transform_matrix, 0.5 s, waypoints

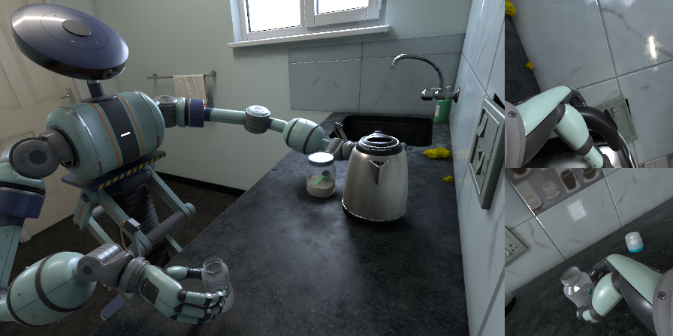R 583 -204 50, 46 75 -47, 85 -53 0, 45, tips 15 15 125, 21 75 126, 4 75 126, -12 72 122. L 815 308 164, 45 -84 32, -89 -44 10, 92, tips 26 28 116, 21 -83 110, 4 -76 111, -11 -62 104. Camera 884 -471 481, -50 75 -43, 85 51 -11
right matrix: 0.249 0.851 0.462 0.583 0.404 -0.525 0.749 -0.204 0.880 0.000 -0.475 0.050; gripper: 0.045; thumb: 0.015 0.015 0.125; index: 0.021 0.075 0.126; middle: 0.004 0.075 0.126; ring: -0.012 0.072 0.122
left matrix: -0.060 -0.893 0.446 0.815 0.330 -0.439 -0.835 0.308 0.942 0.097 0.321 0.164; gripper: 0.092; thumb: 0.026 0.028 0.116; index: 0.021 -0.083 0.110; middle: 0.004 -0.076 0.111; ring: -0.011 -0.062 0.104

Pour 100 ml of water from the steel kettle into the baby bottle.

right gripper: 0.063; thumb: 0.015 0.003 0.126; index: 0.021 0.088 0.128; middle: 0.004 0.089 0.128; ring: -0.012 0.089 0.124
left matrix: -0.051 -0.891 0.451 0.814 0.322 -0.442 -0.837 0.307 0.945 0.103 0.310 0.160; gripper: 0.096; thumb: 0.031 0.027 0.117; index: 0.021 -0.089 0.114; middle: 0.004 -0.097 0.115; ring: -0.011 -0.082 0.112
